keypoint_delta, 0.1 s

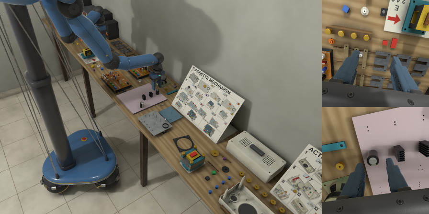R 15 1008 1377, -1 100 0, -81 -1 -59, 41. L -425 887 1816, 0 100 0, -57 0 82, 60. Base. Camera 1068, 3 65 76, 100 -4 0

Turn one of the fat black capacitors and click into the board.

R506499498502500499502501499 L499500500 B500500500
